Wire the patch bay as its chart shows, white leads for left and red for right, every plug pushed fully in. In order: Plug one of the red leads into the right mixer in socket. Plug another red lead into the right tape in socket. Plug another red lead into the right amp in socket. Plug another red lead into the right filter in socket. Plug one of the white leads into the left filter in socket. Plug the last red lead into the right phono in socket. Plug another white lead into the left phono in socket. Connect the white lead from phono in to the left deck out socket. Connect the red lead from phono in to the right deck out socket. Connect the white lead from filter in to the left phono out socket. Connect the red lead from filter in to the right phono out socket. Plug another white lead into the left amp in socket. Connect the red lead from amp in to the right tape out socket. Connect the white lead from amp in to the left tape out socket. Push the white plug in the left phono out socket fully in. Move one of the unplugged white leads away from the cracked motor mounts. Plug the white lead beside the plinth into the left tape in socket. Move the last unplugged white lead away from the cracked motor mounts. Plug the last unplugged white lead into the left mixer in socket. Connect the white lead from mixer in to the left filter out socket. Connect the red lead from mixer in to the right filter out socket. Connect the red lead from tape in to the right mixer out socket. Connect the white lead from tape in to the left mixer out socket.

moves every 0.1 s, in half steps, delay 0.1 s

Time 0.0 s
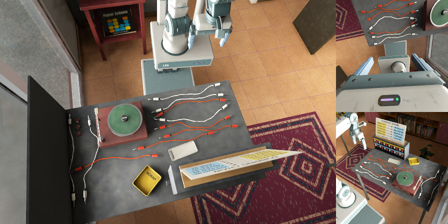C568 R542659380500600500401500488110e520615464

hold
R499498498496498499500
R499494498489496499500
R492498488482490497500
R483512472476480497460
R473532450477474494460
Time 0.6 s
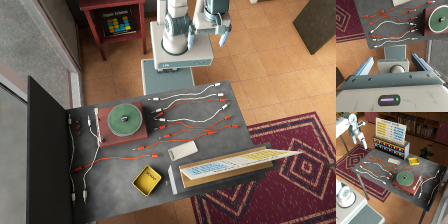C568 R541658378502600490402500483110e519616467

R466550435481470493460
R461560424484468494460
R459562423486468496465
R459562424488468495500
R460562422490466495500
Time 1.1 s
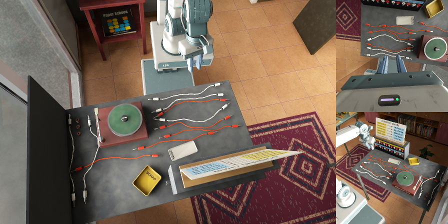C568 R531672360511597477410500455023e519615463

R459562424490464495500
R459562424490464495500
R459562424491464492500
R459562424491464492500
R459562424492464494500
